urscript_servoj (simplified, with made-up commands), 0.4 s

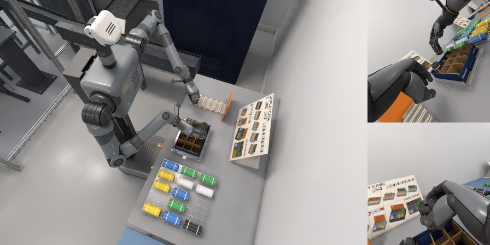R joints 4 22 -47 122 135 72 -62, 507 -6 199, 72 38 -58, 62 -74 27, 40, tips 17 18 123, 26 75 124, 6 75 124, -14 42 56. L joints -10 86 -33 129 111 2 -54, 414 228 128, 30 -30 -91, -65 63 -42, 20, tips 17 -29 123, 25 -65 124, 6 -65 124, -13 -40 66. Torso joints 805. Base. Camera 535 -560 1275, -11 47 -88, 97 26 2
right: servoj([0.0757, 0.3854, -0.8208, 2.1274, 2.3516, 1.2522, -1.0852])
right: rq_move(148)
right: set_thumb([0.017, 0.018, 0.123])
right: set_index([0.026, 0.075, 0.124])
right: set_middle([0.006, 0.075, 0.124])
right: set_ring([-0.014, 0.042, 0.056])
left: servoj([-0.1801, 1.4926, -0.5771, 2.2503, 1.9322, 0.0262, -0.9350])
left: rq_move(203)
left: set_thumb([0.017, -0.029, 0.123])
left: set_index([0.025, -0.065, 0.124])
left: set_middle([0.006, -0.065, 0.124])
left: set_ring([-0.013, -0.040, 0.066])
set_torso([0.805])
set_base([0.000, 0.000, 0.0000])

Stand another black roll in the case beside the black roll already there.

right: servoj([0.0945, 0.2389, -0.7345, 2.0355, 2.5472, 1.3354, -1.1306])
right: rq_move(188)
right: set_thumb([0.020, 0.051, 0.114])
right: set_index([0.025, 0.058, 0.121])
right: set_middle([0.006, 0.059, 0.119])
right: set_ring([-0.013, 0.043, 0.056])
left: set_ring([-0.013, -0.041, 0.066])
set_base([0.000, 0.000, -0.0001])
